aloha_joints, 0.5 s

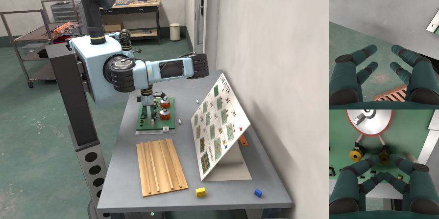R joints 90 15 -116 131 -108 71 51, 231 -21 45, 0 0 -100, -37 -93 0, 12, tips 17 -14 130, 19 15 131, -19 4 127, -19 -5 127. L joints 118 111 -117 134 -97 96 -74, 299 403 149, 0 0 -100, -16 -99 0, 25, tips 19 20 131, 19 -20 131, -19 -20 131, -19 20 131. Torso joints 749. Base. Camera -151 -980 713, 38 76 -53, 88 -47 -6
[2.062, 1.934, -2.045, 2.331, -1.702, 1.682, -1.299, 0.22, 0.019, 0.020, 0.131, 0.019, -0.020, 0.131, -0.019, -0.020, 0.131, -0.019, 0.020, 0.131, 1.573, 0.270, -2.027, 2.289, -1.885, 1.232, 0.884, 0.11, 0.017, -0.014, 0.130, 0.019, 0.015, 0.131, -0.019, 0.004, 0.127, -0.019, -0.005, 0.127, 0.749, 0.000, 0.000, 0.000]

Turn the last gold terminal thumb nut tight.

[2.059, 1.929, -2.052, 2.330, -1.706, 1.674, -1.295, 0.22, 0.019, 0.020, 0.131, 0.019, -0.020, 0.131, -0.019, -0.020, 0.130, -0.019, 0.020, 0.131, 1.545, 0.272, -2.009, 2.268, -1.888, 1.252, 1.126, 0.00, 0.018, 0.014, 0.115, 0.019, -0.024, 0.105, -0.019, -0.023, 0.107, -0.019, 0.023, 0.106, 0.752, 0.000, 0.000, 0.000]
